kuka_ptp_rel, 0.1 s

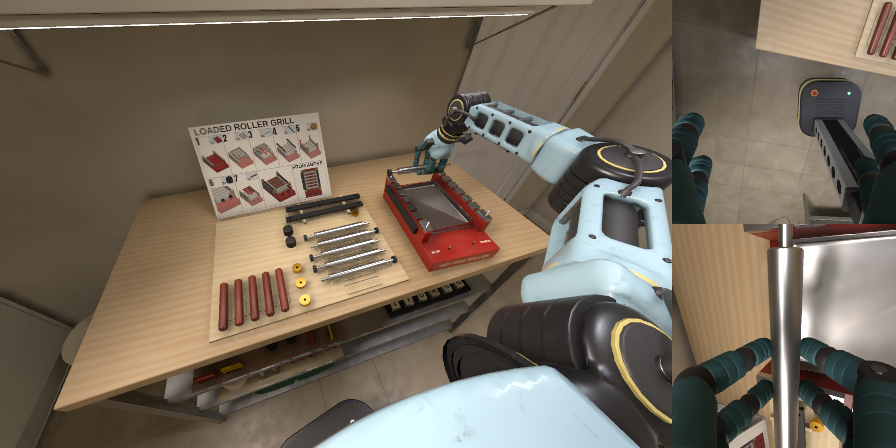R joints 111 74 -113 65 -85 67 5, 550 -590 169, 38 -8 -92, -89 23 -39, 16, tips 19 -15 131, 19 18 131, -19 18 131, -19 -15 131. L joints 6 126 23 105 134 -104 116, 350 338 388, 0 0 -100, 0 -100 0, 112, tips 19 66 131, 19 -66 131, -19 -66 131, -19 66 131. Torso joints 717. Base. Head -28 46. Camera 124 -40 558, 61 -33 -72, -48 -88 0

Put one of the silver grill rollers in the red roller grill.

R: PTP_REL {A1 -0.91, A2 -0.65, A3 0.10, A4 -1.48, A5 0.59, A6 -0.86, A7 -0.80}
R: GRIP(1.6)
